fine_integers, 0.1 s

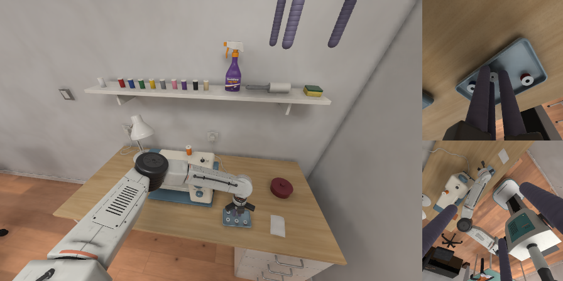R 503 -107 792, 0 0 -100, 0 -100 0, 116. L 550 -70 17, -1 0 -100, -36 -93 0, 18. Camera 143 12 795, 80 12 -59, 14 -99 0
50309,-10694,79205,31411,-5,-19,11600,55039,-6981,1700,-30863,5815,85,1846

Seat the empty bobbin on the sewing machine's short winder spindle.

50320,-10686,79203,31408,-5,-3,11600,55034,-7022,2797,-30870,5816,62,0
